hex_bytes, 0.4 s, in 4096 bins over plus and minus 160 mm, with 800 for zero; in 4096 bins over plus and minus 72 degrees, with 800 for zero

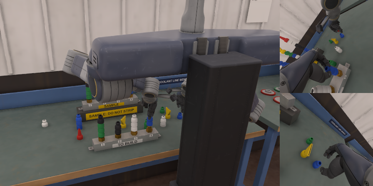R 250 638 1268, 10 99 9, -10 -8 99, 38, tips 15 20 124, 24 74 126, 6 74 125, -10 40 66, -22 39 59. L 63 574 1058, -11 99 11, -17 9 -98, 12, tips 15 -31 124, 24 -57 125, 6 -58 126, -10 -43 56, -22 -42 51. Base. Camera 1555, 1 40 92, 100 -2 0

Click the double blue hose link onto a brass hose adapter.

80080080080080080099B80080080080080080080080080080080080080080080081681C8B18047F8801FFF800800800800800800800800800800800800800800800800800800
